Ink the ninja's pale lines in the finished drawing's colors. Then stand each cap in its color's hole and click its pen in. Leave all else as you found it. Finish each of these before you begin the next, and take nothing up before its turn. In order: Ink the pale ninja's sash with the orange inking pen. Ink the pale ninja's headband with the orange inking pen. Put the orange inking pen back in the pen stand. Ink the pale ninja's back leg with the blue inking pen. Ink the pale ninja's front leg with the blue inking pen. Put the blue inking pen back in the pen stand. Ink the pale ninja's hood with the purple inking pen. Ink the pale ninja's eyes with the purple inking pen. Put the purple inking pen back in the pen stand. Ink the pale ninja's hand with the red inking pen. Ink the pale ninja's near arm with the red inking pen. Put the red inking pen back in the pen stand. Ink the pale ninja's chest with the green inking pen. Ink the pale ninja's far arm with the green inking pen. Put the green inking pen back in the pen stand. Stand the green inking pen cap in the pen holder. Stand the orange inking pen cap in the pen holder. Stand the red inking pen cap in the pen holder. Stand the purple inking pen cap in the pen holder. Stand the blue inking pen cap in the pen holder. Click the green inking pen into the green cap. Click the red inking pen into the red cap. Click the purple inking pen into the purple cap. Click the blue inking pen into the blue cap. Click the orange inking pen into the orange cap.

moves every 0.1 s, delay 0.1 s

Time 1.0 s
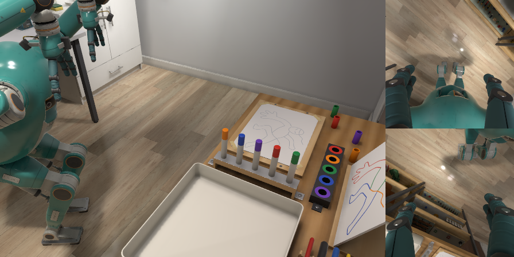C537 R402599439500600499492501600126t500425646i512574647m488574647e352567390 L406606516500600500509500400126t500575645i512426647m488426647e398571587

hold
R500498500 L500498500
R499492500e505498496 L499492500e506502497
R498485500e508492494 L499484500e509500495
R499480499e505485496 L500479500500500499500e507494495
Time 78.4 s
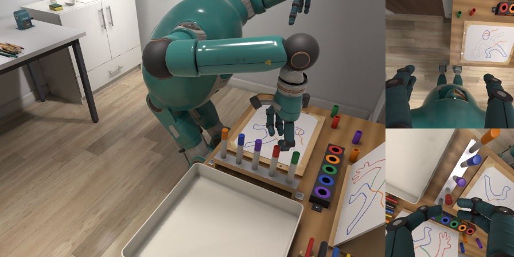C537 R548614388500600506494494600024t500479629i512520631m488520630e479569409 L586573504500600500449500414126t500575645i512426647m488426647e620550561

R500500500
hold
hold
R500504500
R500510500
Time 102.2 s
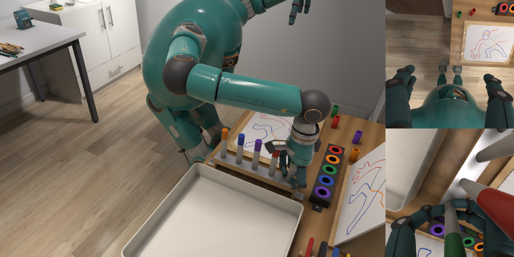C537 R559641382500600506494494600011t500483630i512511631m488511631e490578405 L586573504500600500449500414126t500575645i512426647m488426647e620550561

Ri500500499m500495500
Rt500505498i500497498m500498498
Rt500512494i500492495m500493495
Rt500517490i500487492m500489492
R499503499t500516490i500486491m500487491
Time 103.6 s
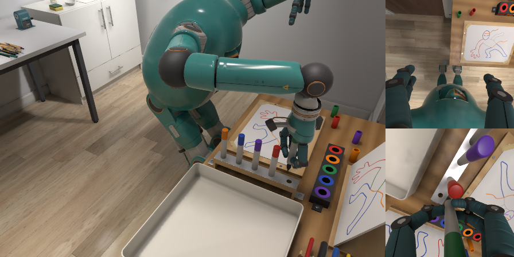C537 R558628389500600506494494600007t500485629i512510631m488508631e488574406 L586573504500600500449500414126t500575645i512426647m488426647e620550561

R508501550501499500500
R512504549501498501500t500514491i500486491m500488492
R514505549502497501500t500513492m500489493e514500499
R515505549502497500500t500512492i500487492e518499500
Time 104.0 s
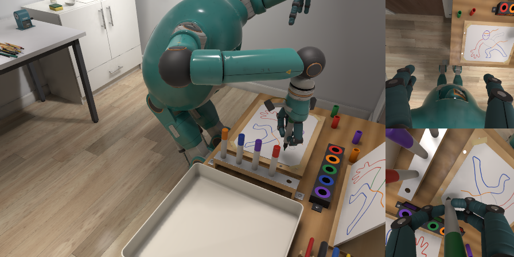C537 R562629411499600506492494599007t500485629i512510631m488508631e488573406 L586573504500600500449500414126t500575645i512426647m488426647e620550561

R515505549
R514505549501498500500t500512493
R514504549502497500500
R514505548502497500500
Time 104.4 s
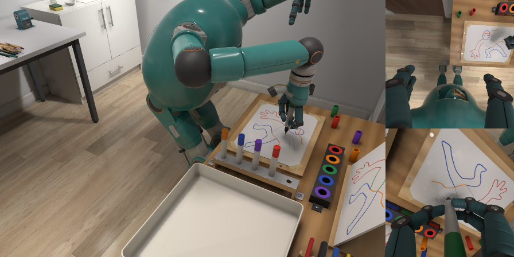C537 R569631432499600507488493599007t500485630i512510631m488508631e497574406 L586573504500600500449500414126t500575645i512426647m488426647e620550561

R513505542501498500500
R510504535501498500500e524502504
R507506524e518501504
R504509513501499500500e508502501
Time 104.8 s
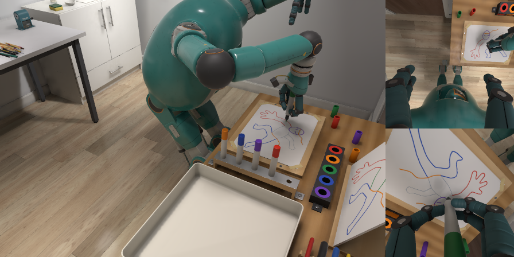C537 R574633448498600508485492599007t500485630i512510631m488508631e509576408 L586573504500600500449500414126t500575645i512426647m488426647e620550561

R501508505
R500505501
R500504500
hold
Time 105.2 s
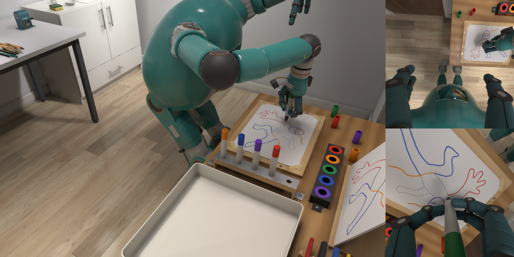C537 R575636452498600509484491598007t500485630i512510631m488508631e512577408 L586573504500600500449500414126t500575645i512426647m488426647e620550561

R500501499
hold
hold
hold
R500503501
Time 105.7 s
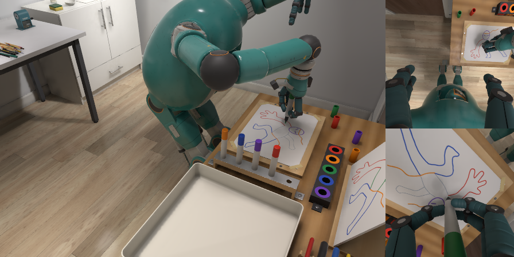C537 R575636451498600509484491598007t500485630i512510631m488508631e512577408 L586573504500600500449500414126t500575645i512426647m488426647e620550561

R500506502
R500506501m500490494
R501505500
R500504500
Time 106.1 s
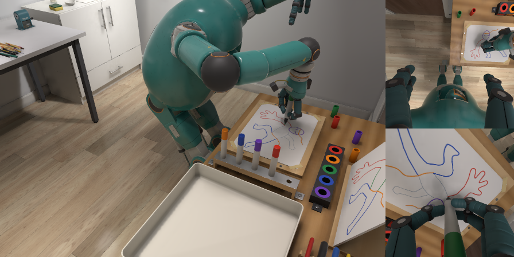C537 R575639452498600509484491598007t500485630i512510631m488508631e512578408 L586573504500600500449500414126t500575645i512426647m488426647e620550561

hold
R498501499
R496501498
R493501496t500513492i500486491
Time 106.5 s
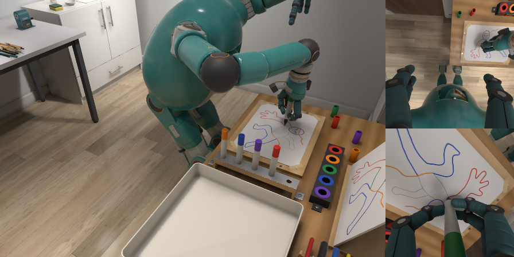C537 R575639452498600509484491598007t500485630i512510631m488508631e512578408 L586573504500600500449500414126t500575645i512426647m488426647e620550561

R490501495t500514491i500485490m500488493
R488501494t500516490i500483489m500487492
R488501494t500517489i500483488m500486491
R488501492
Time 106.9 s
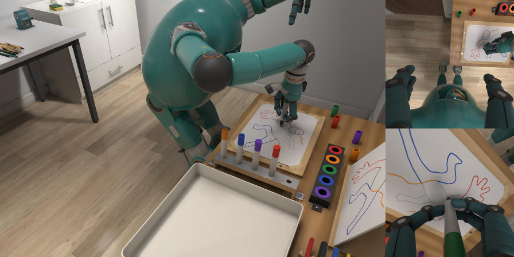C537 R571639449498600509484491598007t500485630i512510631m488508631e508578407 L586573504500600500449500414126t500575645i512426647m488426647e620550561

R488501491
R489501490
R489501490
R490501490
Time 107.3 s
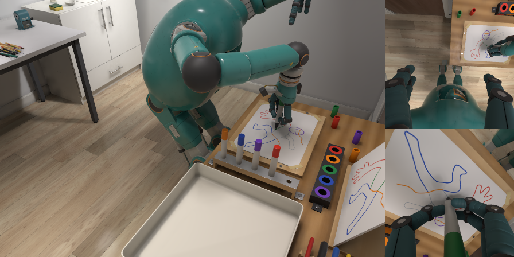C537 R566639446498600509484491598007t500485630i512510631m488508631e501577406 L586573504500600500449500414126t500575645i512426647m488426647e620550561

R491501491
R494501493
R496501496
R498499497
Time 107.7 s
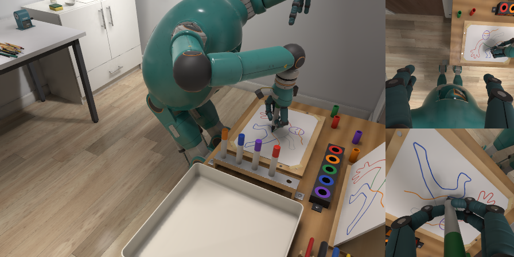C537 R562639443498600509484491598007t500485630i512510631m488508631e496576406 L586573504500600500449500414126t500575645i512426647m488426647e620550561

R499497498
R501496496t500514491i500485489m500489493
R503497493t500512493i500486491m500490495
R505498488
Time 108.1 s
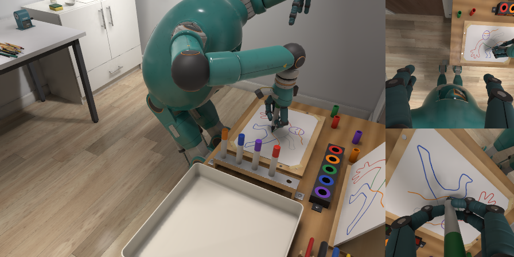C537 R562638441498600509484491598007t500485630i512510631m488508631e495576406 L586573504500600500449500414126t500575645i512426647m488426647e620550561

R505499485
R504501487
R503503490
R502504495
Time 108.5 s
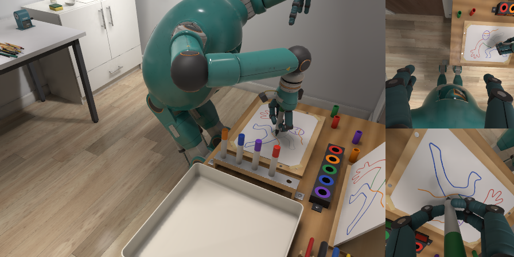C537 R564638435498600509484491598007t500485630i512510631m488508631e495576406 L586573504500600500449500414126t500575645i512426647m488426647e620550561

R501504499
R502503501
R504501501
R507501502t500514491i500485489m500489493
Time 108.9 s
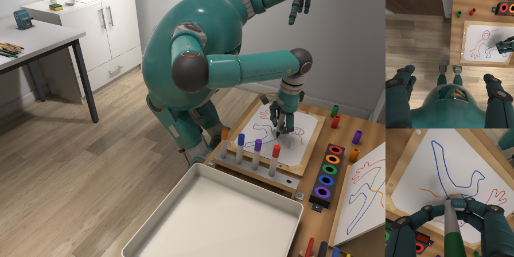C537 R565639435498600509484491598007t500485630i512510631m488508631e495577406 L586573504500600500449500414126t500575645i512426647m488426647e620550561

R510501503t500515490i500484488m500488492
R511501504t500517489i500482487m500487491e511499501
R512501504
R511501505
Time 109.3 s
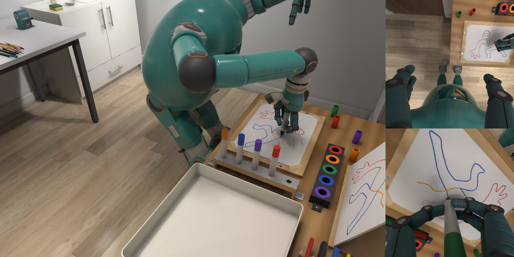C537 R569639436498600509484491598007t500485630i512510631m488508631e499577406 L586573504500600500449500414126t500575645i512426647m488426647e620550561

R509501506t500515490i500483488m500488492
R509501506t500516489
R510501508t500517489i500482487m500487492
R509501508
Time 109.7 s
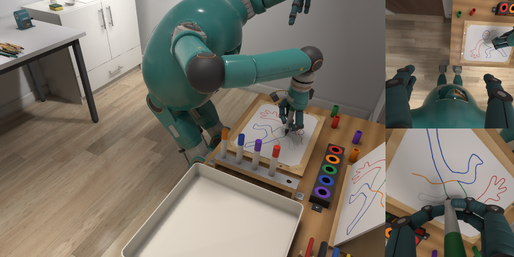C537 R572639438498600509484491598007t500485630i512510631m488508631e504578406 L586573504500600500449500414126t500575645i512426647m488426647e620550561

R507501507
R506501508
R505501509
R504501507
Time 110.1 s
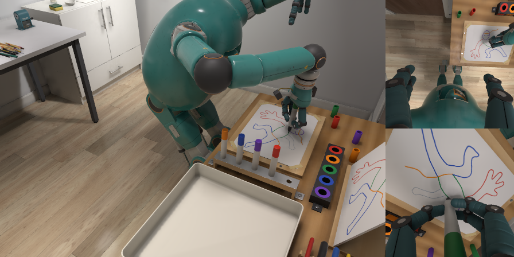C537 R576639441498600509484491598007t500485630i512510631m488508631e508578407 L586573504500600500449500414126t500575645i512426647m488426647e620550561

R503501505
R502499503
R501497501
R498497497t500515490i500483488m500488493
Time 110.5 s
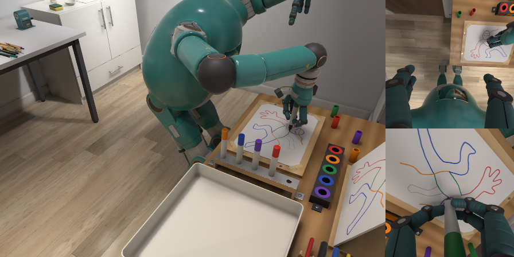C537 R577639443498600509484491598007t500485630i512510631m488508631e510579407 L586573504500600500449500414126t500575645i512426647m488426647e620550561

R496498493t500512493i500486490m500491495
R495499492
R495501492
R497503495
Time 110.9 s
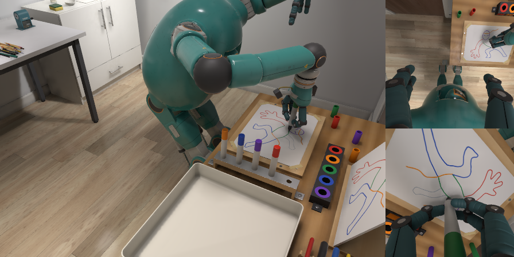C537 R576638441498600509484491598007t500485630i512510631m488508631e508578407 L586573504500600500449500414126t500575645i512426647m488426647e620550561

R499504499
R500503500
hold
Rt500514492i500485489m500490494
Rt500515490i500483487m500488493
Rt500517489i500482486m500487492
R501501498
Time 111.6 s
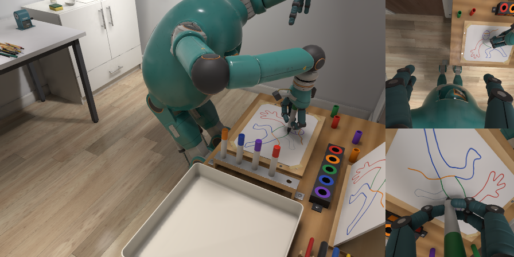C537 R575639440498600509484491598007t500485630i512510631m488508631e507578407 L586573504500600500449500414126t500575645i512426647m488426647e620550561

R502501496
R503501493
R504501489
R504501487
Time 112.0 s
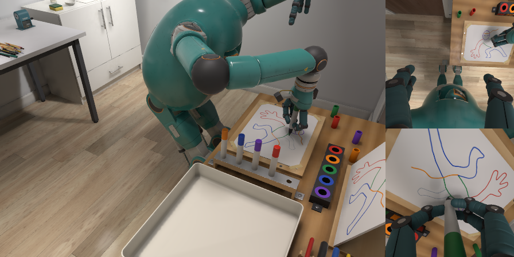C537 R576639438498600509484491598007t500485630i512510631m488508631e507579407 L586573504500600500449500414126t500575645i512426647m488426647e620550561

R504501486
R503501486
R501501487
R498501487e495497501
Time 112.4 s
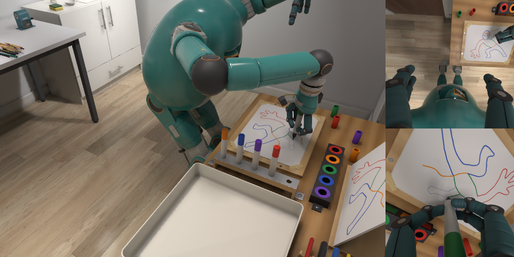C537 R577639432498600509484490598007t500485630i512510631m488508631e506579406 L586573504500600500449500414126t500575645i512426647m488426647e620550561

R497501487e495495500
R496501488e493498499
R497501488
R498501488
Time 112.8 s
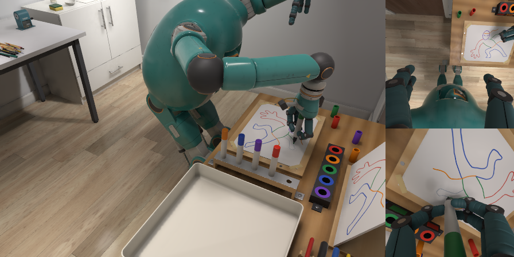C537 R576639427498600509484490598007t500485630i512510631m488508631e504578406 L586573504500600500449500414126t500575645i512426647m488426647e620550561

R499501489t500515490i500483487m500489493
R500501491t500517489i500482486m500487492
R500501492
R498501494
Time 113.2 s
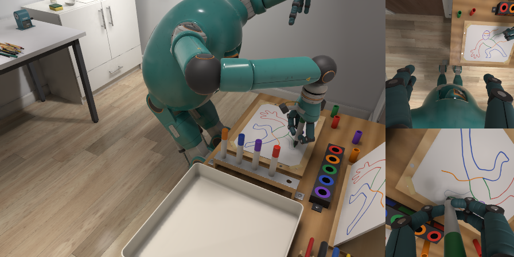C537 R576639423498600509484490598007t500485630i512510631m488508631e503578406 L586573504500600500449500414126t500575645i512426647m488426647e620550561

R496501495
R494501496
R493501498
R493501501
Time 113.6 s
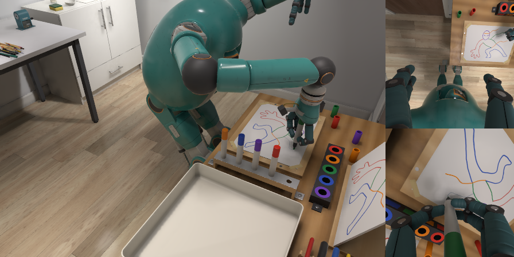C537 R574639421498600509484491598007t500485630i512510631m488508631e501578406 L586573504500600500449500414126t500575645i512426647m488426647e620550561

R494501503
R495501505
R496501506
R499501507
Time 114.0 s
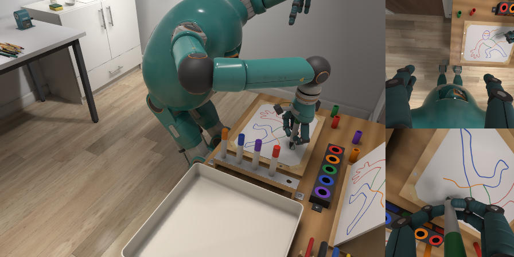C537 R572639422498600509484491598007t500485630i512510631m488508631e499578406 L586573504500600500449500414126t500575645i512426647m488426647e620550561

R502501509
R503501511
R504501511
R504501511
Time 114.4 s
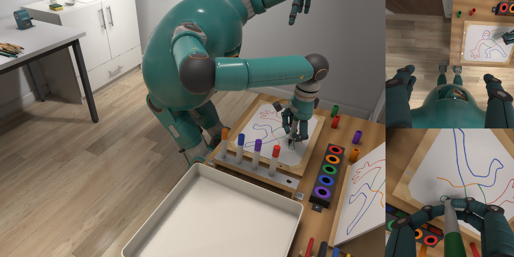C537 R572639425498600509484491598007t500485630i512510631m488508631e500578406 L586573504500600500449500414126t500575645i512426647m488426647e620550561

R504501512
R503501512
R502501512
R500501511
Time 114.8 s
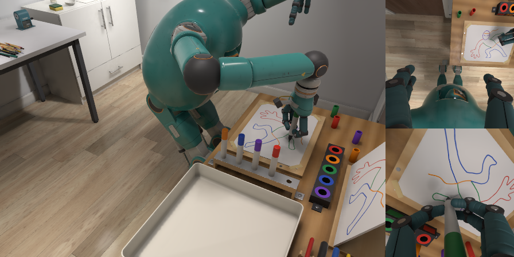C537 R573639430498600509484491598007t500485630i512510631m488508631e502578406 L586573504500600500449500414126t500575645i512426647m488426647e620550561

R498501510
R495501510
R494501510
R495501508
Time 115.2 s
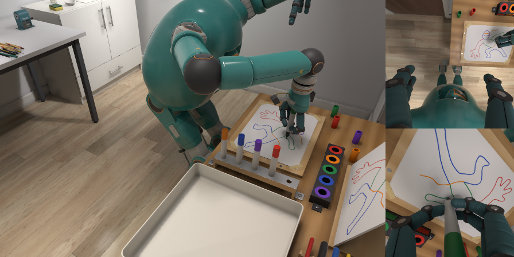C537 R572639435498600509484491598007t500485630i512510631m488508631e502578406 L586573504500600500449500414126t500575645i512426647m488426647e620550561

R496501506
hold
hold
R500501501
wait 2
R501497500
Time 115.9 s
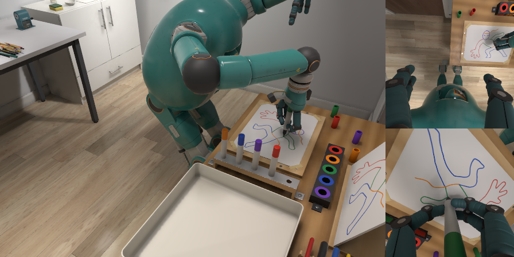C537 R570639437498600509484491598007t500485630i512510631m488508631e501578406 L586573504500600500449500414126t500575645i512426647m488426647e620550561

R500491499e499494501
R499483494500501500500t500515490m500489493e495490501
R496479486t500512493i500485488m500492496
R491484471499502500500
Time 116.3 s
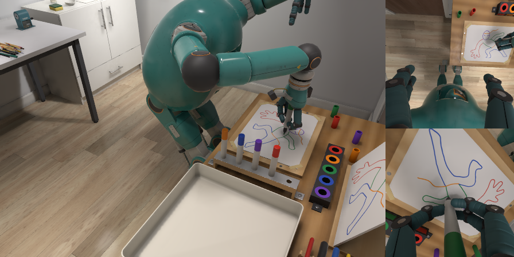C537 R570635436498600509485491598007t500485630i512510631m488508631e501576406 L587574504500600500449500414126t500575645i512426647m488426647e620550561

R487491459499502500500
R485494453499503500500
R485495452499503500500
R485494452498503499500
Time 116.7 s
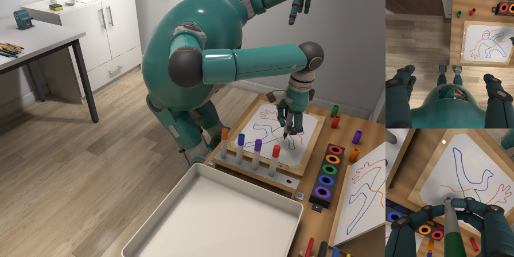C537 R565630420498600508488492599007t500485630i512510631m488508631e492574406 L586573504500600500449500414126t500575645i512426647m488426647e620550561

R486495453498503499500
R490496454e493497501
R495497455499501500500e502498500
R500499457m500491495
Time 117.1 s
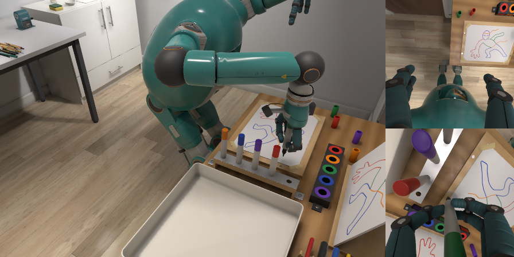C537 R559628402500600507492493599007t500485630i512510631m488508631e485573407 L586573504500600500449500414126t500575645i512426647m488426647e620550561

R502503462
R502510475i500484488
R501518488t500514491i500483486m500490494
R501520496t500514492i500484487m500490495
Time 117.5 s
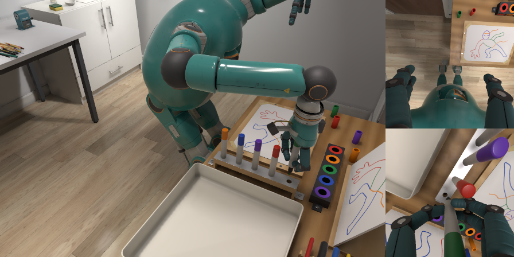C537 R559629383500600507492493599007t500485630i512510631m488508631e489575406 L586574504500600500449500414126t500575645i512426647m488426647e620550561

R501518499t500512493i500485488m500492496
R500515500
R500512501
R500510501
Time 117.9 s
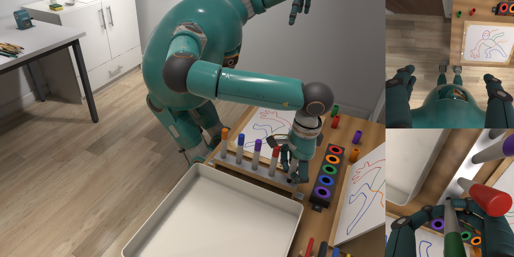C537 R559637382500600507492493599007t500485630i512510631m488508632e490577406 L586573504500600500449500414126t500575645i512426647m488426647e620550561

R500508500
R500505500
hold
hold
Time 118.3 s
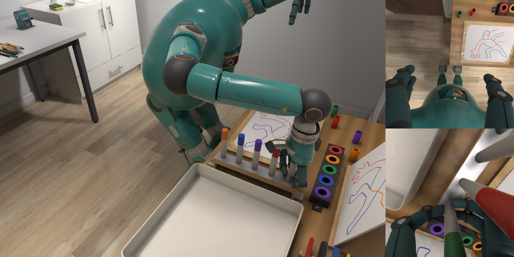C537 R559641382500600506492494600007t500485630i512510631m488508632e490578405 L586573504500600500449500414126t500575645i512426647m488426647e620550561

hold
Rt500506497i500492494m500496498
Rt500500501i500499500m500499500
Rt500498500i500502500m500502500
Rt500497500i500503500m500503500
Rt500496499i500504499m500504499
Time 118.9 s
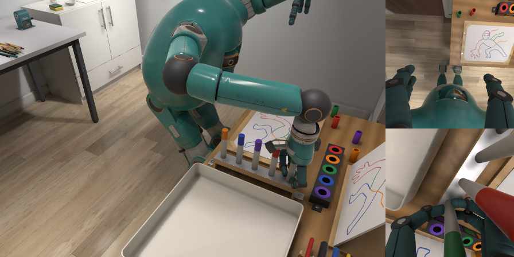C537 R559641382500600506492494600008t500484630i512510632m488509632e490578405 L586573504500600500449500414126t500575645i512426647m488426647e620550561

Rt500493499i500509499m500511499
Rt500496499
Rt500499500i500506500m500507500
Ri500502500
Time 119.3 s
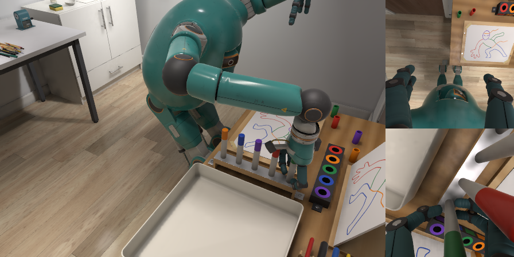C537 R559641382500600506492494600020t500479630i512516631m488515631e490578405 L586573504500600500449500414126t500575645i512426647m488426647e620550561

hold
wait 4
R500497500
R500493500
R500484499
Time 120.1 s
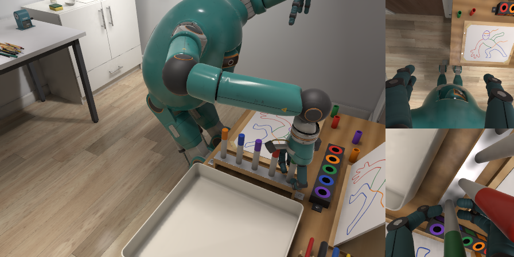C537 R559640382500600506492494600023t500479630i512520631m488520631e489578405 L586573504500600500449500414126t500575645i512426647m488426647e620550561

R500474500
R500466500
R500461500e503488502
R501458501t500498500i500502500m500502500e504486503
